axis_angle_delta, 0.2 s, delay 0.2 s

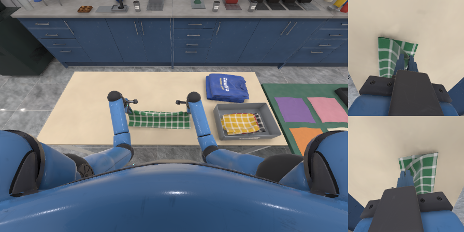R 533 -110 107, 18 0 -98, -98 0 -18, 2. L 537 337 107, 17 0 -99, 99 0 17, 13. Base. Head 0 62. Camera 95 0 863, 47 0 -88, 0 -100 0

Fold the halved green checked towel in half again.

right position: 0.0 -0.1 0.0; rotation: 1.00 -0.01 -0.01 1.0; gripper: 0.0
left position: 0.1 0.1 0.0; rotation: -0.89 -0.03 -0.45 1.1; gripper: 0.7
